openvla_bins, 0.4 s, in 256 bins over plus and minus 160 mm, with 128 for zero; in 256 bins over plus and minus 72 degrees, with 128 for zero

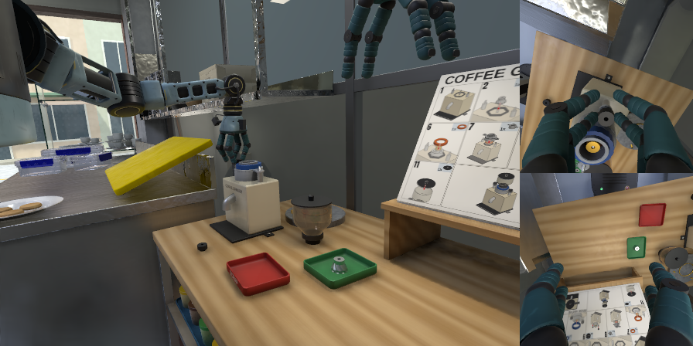R 171 -147 380, 6 98 18, -36 -15 92, 112, tips 19 -66 131, 19 66 131, -19 66 131, -19 -66 131. L -83 -49 939, 0 97 24, 64 -18 75, 17, tips 19 17 131, 19 -16 131, -19 -19 132, -19 19 132. Base. Camera 324, -6 -98 -18

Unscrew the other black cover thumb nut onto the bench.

128 128 128 128 128 128 255 128 128 128 128 128 128 128 128 128 128 128 128 127 130 116 123 45 113 38 128 128 128 128 128 128 128 130 127 128 127 128 128 128 128
